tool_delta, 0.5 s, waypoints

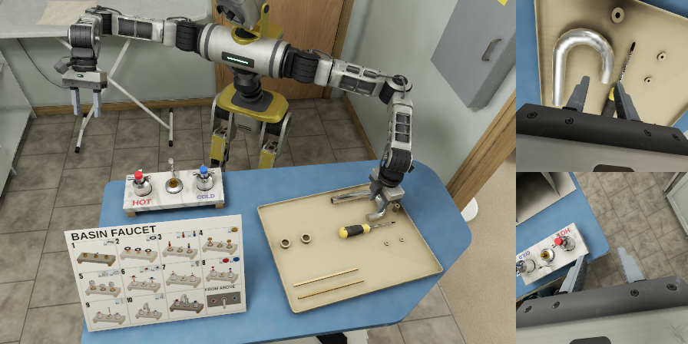R -472 743 839, -6 88 -48, -99 0 12, 50. L 431 958 690, 0 100 0, 30 0 -95, 40. Base. Camera 1040, 4 76 64, 100 -5 0

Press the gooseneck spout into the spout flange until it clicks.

R500500500500500500500 L503504508500500499500 B500500500
